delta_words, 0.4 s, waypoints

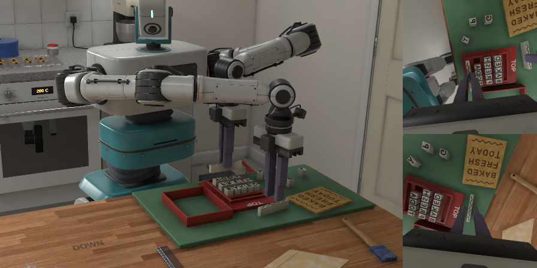R 198 615 1403, 0 100 0, 60 0 -80, 24. L 81 596 1571, 0 100 1, 43 0 -90, 9. Base. Camera 677, 1 31 95, 100 -2 0

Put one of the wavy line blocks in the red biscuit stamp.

R down 3 tipaway 0 L down 8 tipaway 0 close 1 B500500500
